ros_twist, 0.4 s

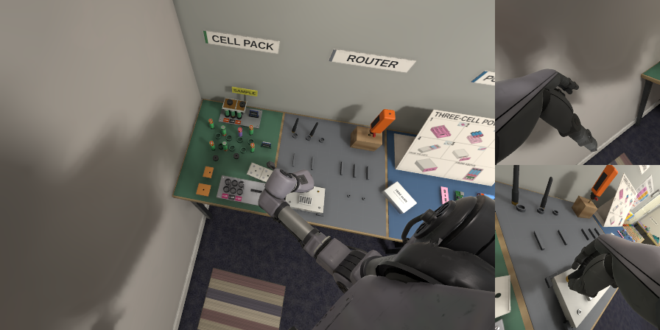R 278 -356 68, 0 0 -100, -30 -95 0, 20, tips 15 29 124, 22 64 125, 5 65 125, -12 42 57, -28 39 52. L 196 293 269, 22 -20 -96, -89 -45 -11, 96, tips 15 12 123, 26 -105 124, 5 -106 125, -16 -106 122, -40 -102 103. Base. Camera 202 -37 960, 27 -24 -93, -66 -75 0

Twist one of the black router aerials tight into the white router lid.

right_twist: {linear: {x: 0.000, y: 0.000, z: 0.079}, angular: {x: 0.00, y: 0.00, z: 0.22}}
right_gripper: {position: 0.021}
right_thumb: {thumb_x: 0.000, thumb_y: -0.003, thumb_z: 0.000}
right_index: {index_x: 0.000, index_y: 0.000, index_z: 0.000}
right_middle: {middle_x: 0.000, middle_y: 0.000, middle_z: 0.000}
right_ring: {ring_x: 0.001, ring_y: -0.001, ring_z: 0.012}
right_little: {little_x: 0.001, little_y: -0.003, little_z: 0.011}
left_twist: {linear: {x: 0.000, y: 0.000, z: 0.000}, angular: {x: 0.00, y: 0.00, z: 0.00}}
left_gripper: {position: 0.096}
left_thumb: {thumb_x: 0.000, thumb_y: 0.000, thumb_z: 0.000}
left_index: {index_x: 0.000, index_y: 0.000, index_z: 0.000}
left_middle: {middle_x: 0.000, middle_y: 0.000, middle_z: 0.000}
left_ring: {ring_x: 0.000, ring_y: 0.000, ring_z: 0.000}
left_little: {little_x: 0.000, little_y: 0.000, little_z: 0.000}
cmd_vel: {linear: {x: 0.000, y: 0.000}, angular: {z: 0.000}}
